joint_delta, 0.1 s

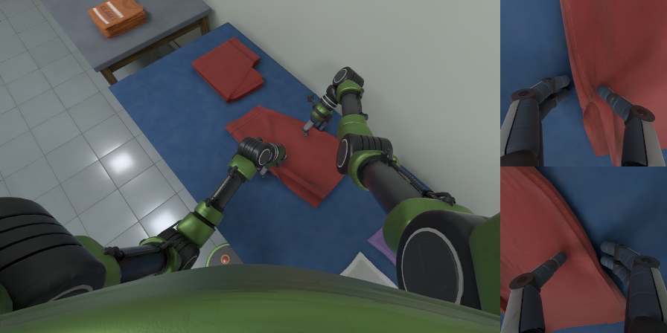R joints 10 39 40 31 -108 49, 623 -258 798, -3 3 -100, 54 -84 -4, 50, tips 0 -34 146, 12 33 147, -12 33 147. L joints -36 3 94 18 -58 154, 450 -81 798, 3 -4 -100, 53 -85 5, 41, tips 0 29 145, 12 -29 146, -12 -29 146. Torso joints 644. Base. Head 0 66. Camera 91 0 1626, 40 0 -91, 0 -100 0

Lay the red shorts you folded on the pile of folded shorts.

R499501494500503498491t500505500i500495500m500495500 L501499496503508496491t500495500i500505500m500505500 B500500500 E499500
